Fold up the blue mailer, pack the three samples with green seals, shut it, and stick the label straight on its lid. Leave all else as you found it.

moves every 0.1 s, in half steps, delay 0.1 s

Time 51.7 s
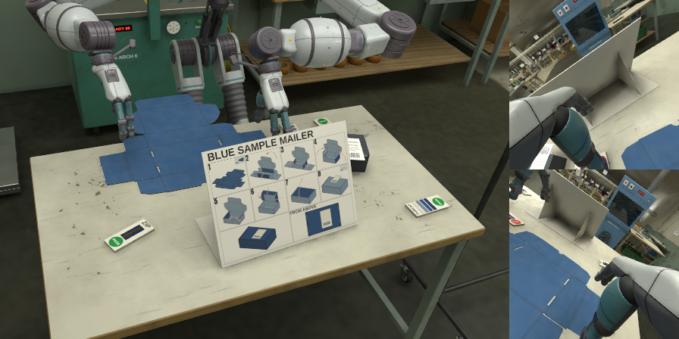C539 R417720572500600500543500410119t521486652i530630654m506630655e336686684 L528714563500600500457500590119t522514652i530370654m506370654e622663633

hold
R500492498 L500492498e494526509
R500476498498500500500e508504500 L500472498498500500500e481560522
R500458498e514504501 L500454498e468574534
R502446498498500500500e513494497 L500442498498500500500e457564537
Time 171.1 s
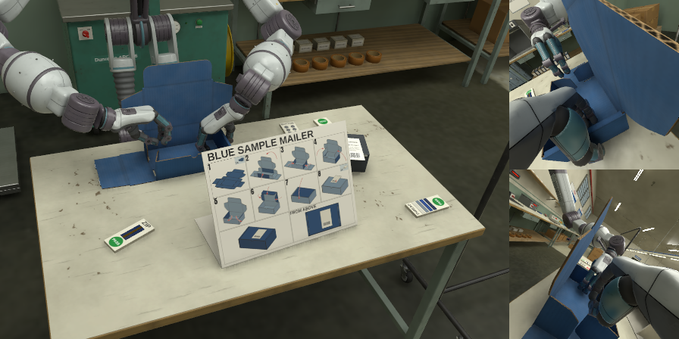C539 R442729564543589516582454533000t523553648i530570651m506574652e314671607 L490748586508599514592487537044t521474653i530410654m505409654e540692691

R380502440506498493500e459488517
R380536440505498495500e476502517
R385562445503500497500e488514516 Lm500482504
R388580450503500497500e501522513
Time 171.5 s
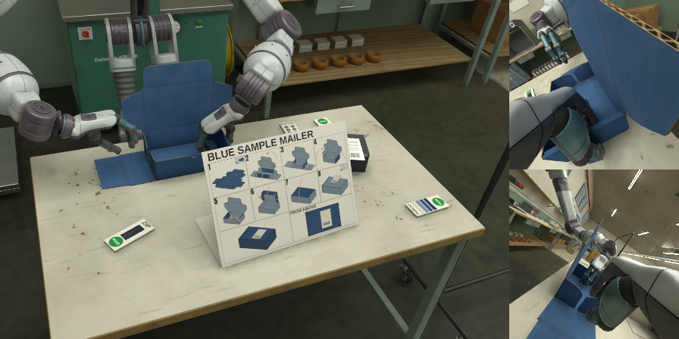C539 R418731553547586518580449532024t521536653i530580654m506581654e304668611 L490748586508599514592487537044t521474653i530410654m506409654e540692691

R401576457503500497500e511522507
R444546475
R484518490 Lm499482505
R500504498
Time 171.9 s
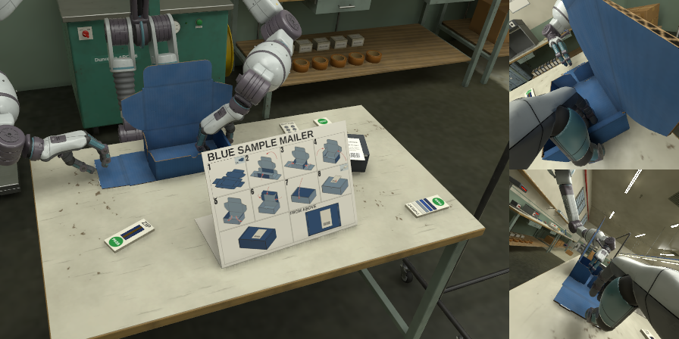C539 R401743547550584520579446531025t521535653i530580654m506581654e305672613 L490748585508599514592487537044t521474653i530410654m506410654e540692691

hold
hold
hold
R499504496
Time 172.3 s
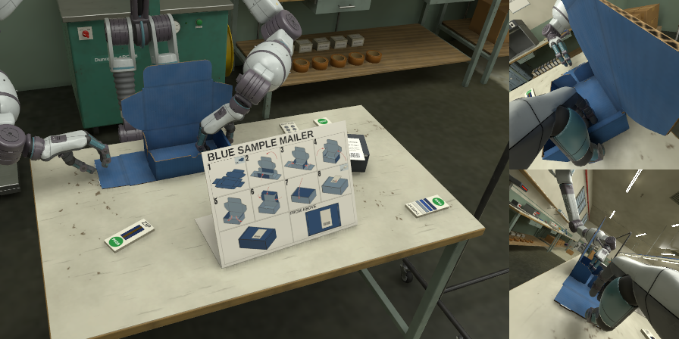C539 R401743547549585519579447531025t521535653i530580654m506581654e305672613 L490748586508599514592487537044t521474653i530410654m506409655e539692691

R501506496
hold
hold
hold
R501514496
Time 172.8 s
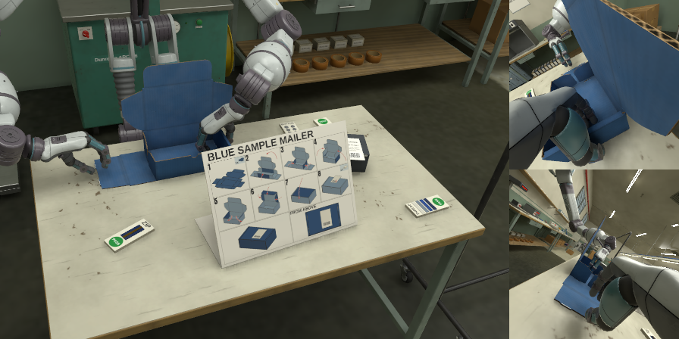C539 R401743547549585519579447531025t521535653i530580654m506581654e305672613 L490748585508599514592488537044t521474653i530410654m506410655e539692691

R501528494500498500500
R504536493
R506532493
R503522495 Lm500482504
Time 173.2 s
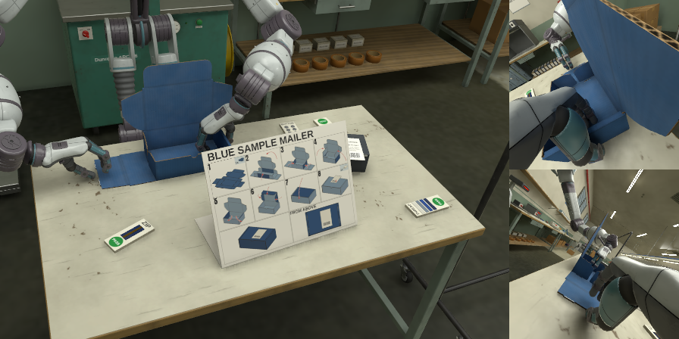C539 R402748546549585520579447532022t522538653i530581654m506581654e308674613 L490748586508599514592487537044t521474653i530410654m506410655e539692691

R502516498t499495501
Rt499492502
Rt498491502 Lm500483504
Rt498489502
R506504501t498488503
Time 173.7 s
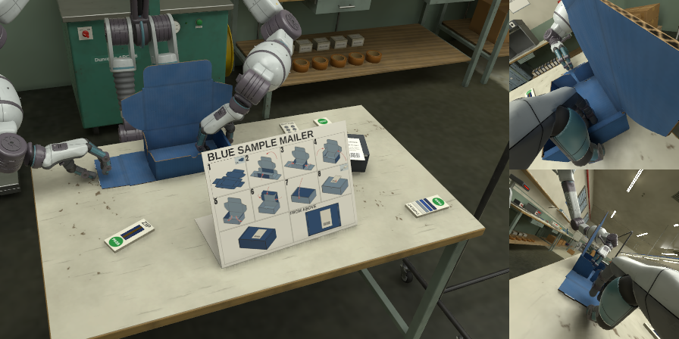C539 R402749546549585519579448532019t522541652i530581654m506581654e309675612 L490748585508599514592488538044t521474653i530410654m506410654e539692691

R510498502t498487503
R521500507501500496500t498488503
R531504509501500494500t498490502e506506499
R523508507503500495500
